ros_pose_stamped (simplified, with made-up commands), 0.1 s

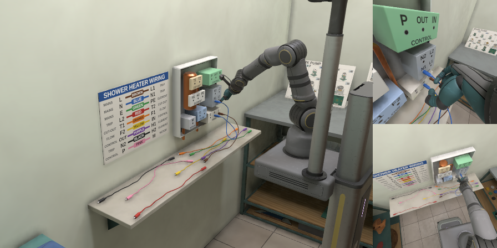R 528 -92 251, 54 24 -80, 27 -96 -10, 7, tips 15 25 91, 15 54 92, 5 36 62. Base. Camera -471 1410 835, 59 -72 -37, -77 -63 1
pose: {position: {x: 0.5285, y: -0.0916, z: 0.2507}, orientation: {x: -0.942, y: -0.117, z: -0.300, w: 0.091}}
gripper: {position: 0.0070}
thumb: {thumb_x: 0.0146, thumb_y: 0.0254, thumb_z: 0.0908}
index: {index_x: 0.0148, index_y: 0.0539, index_z: 0.0918}
middle: {middle_x: 0.0054, middle_y: 0.0362, middle_z: 0.0624}
base: {forward: 0.0000, left: 0.0000, turn_left: 0.000}

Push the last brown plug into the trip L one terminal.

pose: {position: {x: 0.5131, y: -0.0601, z: 0.2264}, orientation: {x: -0.928, y: -0.222, z: -0.272, w: 0.122}}
gripper: {position: 0.0072}
thumb: {thumb_x: 0.0146, thumb_y: 0.0253, thumb_z: 0.0908}
index: {index_x: 0.0148, index_y: 0.0536, index_z: 0.0917}
middle: {middle_x: 0.0054, middle_y: 0.0362, middle_z: 0.0626}
